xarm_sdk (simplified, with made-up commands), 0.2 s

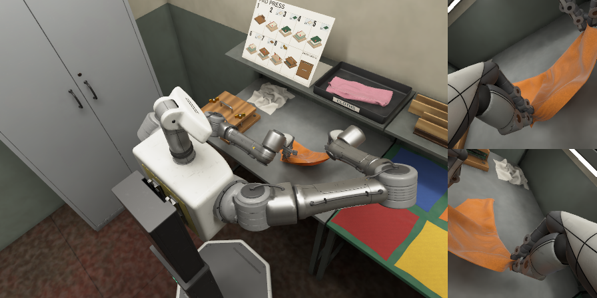R 666 -151 932, 0 0 -100, 65 76 0, 0, tips 17 41 135, 27 53 135, 6 51 134, -11 46 60. L 540 -1 910, 0 0 -100, -95 -31 0, 0, tips 16 -38 135, 26 -49 134, 8 -52 136, -11 -46 60. Base. Camera -182 -551 2050, 37 53 -76, 71 -69 -14
right.set_servo_cartesian([666.2, -150.9, 931.5, -179.8, 0.1, 139.4])
right.set_gripper_position(0)
right.move_thumb(16.9, 41.2, 135.0)
right.move_index(26.7, 52.6, 135.3)
right.move_middle(6.0, 51.2, 134.5)
right.move_ring(-10.7, 46.1, 60.4)
left.set_servo_cartesian([539.9, -0.6, 910.3, 180.0, 0.2, -72.2])
left.set_gripper_position(0)
left.move_thumb(16.5, -38.1, 134.6)
left.move_index(25.6, -49.0, 133.9)
left.move_middle(8.4, -52.0, 135.6)
left.move_ring(-11.0, -46.3, 60.0)
base.move(0.0, 0.0, 0.0)

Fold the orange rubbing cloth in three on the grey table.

right.set_servo_cartesian([651.5, -150.5, 960.0, -179.8, 0.1, 136.0])
right.move_thumb(19.4, 63.9, 126.8)
right.move_index(22.3, 42.3, 131.3)
right.move_middle(5.8, 44.3, 130.2)
right.move_ring(-10.6, 45.4, 61.0)
left.set_servo_cartesian([539.4, 10.7, 937.8, 179.5, 0.0, -78.4])
left.move_thumb(18.4, -60.0, 126.6)
left.move_index(22.4, -42.1, 131.2)
left.move_middle(5.6, -41.7, 129.6)
left.move_ring(-11.0, -46.3, 59.9)
base.move(-0.1, 0.2, 0.0)
